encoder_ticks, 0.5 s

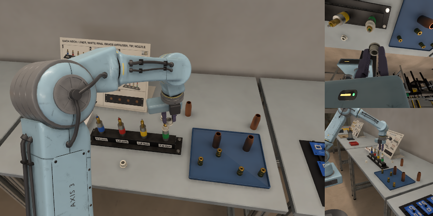R joints -9 32 -41 95 3 73 106, 545 -162 183, 0 0 -100, 26 -97 0, 20. Torso joints 506. Base. Camera 48 -173 717, 71 6 -70, 6 -100 -3
1942,2408,1584,3132,2081,2875,3259,20,506,0,0,2048

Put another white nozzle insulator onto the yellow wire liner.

1795,2445,1533,3125,2129,2880,3528,0,506,0,0,2048
